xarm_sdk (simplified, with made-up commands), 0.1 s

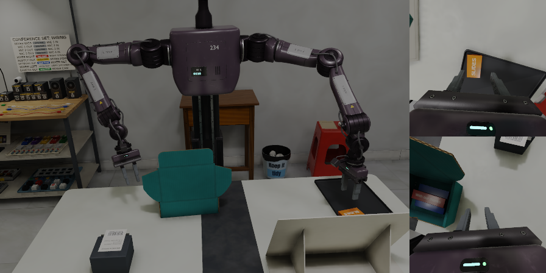R 287 -337 147, 33 20 -92, 35 -93 -8, 32. L 439 517 112, 0 -1 -100, -99 -17 1, 60. Base. Camera 1555 -93 846, -92 5 -38, 7 100 -4
right.set_servo_cartesian([287.2, -337.0, 146.5, -175.1, -22.4, 18.5])
right.set_gripper_position(246)
left.set_servo_cartesian([439.0, 516.8, 111.9, 179.7, -0.7, -80.3])
left.set_gripper_position(465)
base.move(0.0, 0.0, 0.0)

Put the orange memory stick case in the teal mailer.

right.set_servo_cartesian([287.6, -336.8, 146.4, -175.1, -22.4, 18.5])
left.set_servo_cartesian([447.3, 533.1, 84.7, 180.2, -0.3, -79.8])
base.move(0.0, -0.1, 0.0)
